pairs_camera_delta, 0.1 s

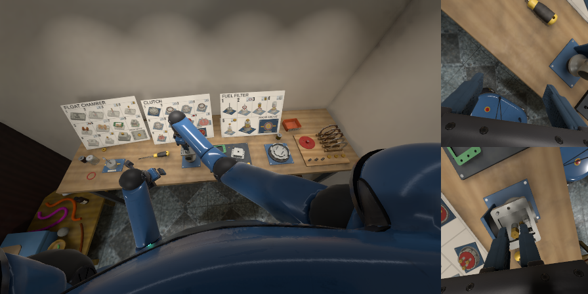R -192 -4 839, 0 54 84, -13 84 -53, 19. L -325 156 720, -11 20 97, 80 -56 21, 94. Base. Camera 864, 0 -54 -84

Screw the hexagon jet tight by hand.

R: position x=+0 y=+0 z=+0 rotation rx=+0.0 ry=-14.2 rz=-22.1 | base forward=+0 left=+0 turn_left=+0.0
